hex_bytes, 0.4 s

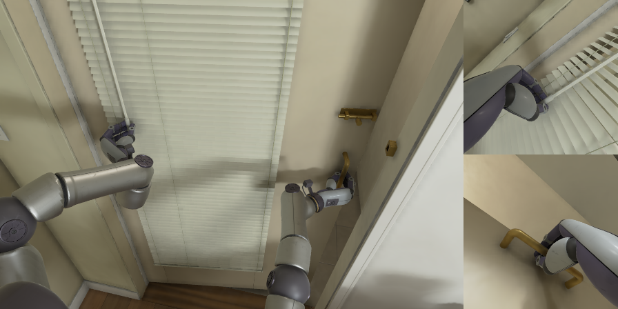R 390 774 733, 39 1 92, 92 -1 -39, 0, tips 16 47 133, 23 57 137, 6 54 138, -12 54 134. L -311 584 744, 21 0 98, 98 0 -21, 7, tips 17 -40 136, 24 -63 137, 6 -63 138, -13 -63 134. Camera 1776, 1 68 73, 100 -1 0

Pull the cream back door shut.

800801800800800800FFF80F83A7FE7F77E87F28007FD7F78048388008007E28014608087F1FFF7F481780C8007F0802800800800800800800
